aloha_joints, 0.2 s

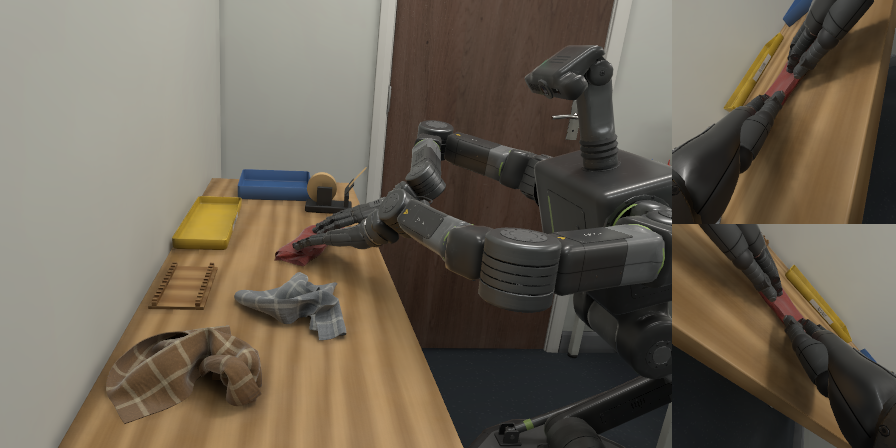R joints 120 53 -106 131 -139 78 -96, 541 -190 777, 22 -10 -97, 98 2 22, 30, tips 55 104 74, 27 144 96, 4 153 101, -18 145 98, -40 123 85. L joints 110 26 -94 102 54 -49 44, 602 -38 777, 23 -8 -97, -69 69 -22, 29, tips 56 -104 74, 27 -143 97, 5 -153 102, -17 -145 97, -40 -123 85. Torso joints 99. Base. Camera 710 984 1231, -9 -94 -32, -100 8 6
[1.920, 0.455, -1.642, 1.775, 0.946, -0.856, 0.771, 0.30, 0.056, -0.104, 0.074, 0.027, -0.143, 0.097, 0.005, -0.153, 0.102, -0.017, -0.145, 0.097, -0.040, -0.123, 0.085, 2.097, 0.924, -1.847, 2.285, -2.430, 1.360, -1.675, 0.31, 0.055, 0.104, 0.074, 0.027, 0.144, 0.096, 0.004, 0.153, 0.101, -0.018, 0.145, 0.098, -0.040, 0.123, 0.085, 0.099, 0.000, 0.000, 0.000]

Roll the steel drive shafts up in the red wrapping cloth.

[1.922, 0.438, -1.642, 1.740, 0.970, -0.852, 0.747, 0.31, 0.055, -0.104, 0.074, 0.026, -0.143, 0.097, 0.004, -0.155, 0.097, -0.018, -0.145, 0.097, -0.040, -0.123, 0.085, 2.098, 0.927, -1.845, 2.260, -2.416, 1.341, -1.695, 0.30, 0.055, 0.104, 0.074, 0.026, 0.144, 0.097, 0.005, 0.151, 0.102, -0.018, 0.145, 0.098, -0.040, 0.123, 0.085, 0.099, 0.000, 0.000, 0.000]
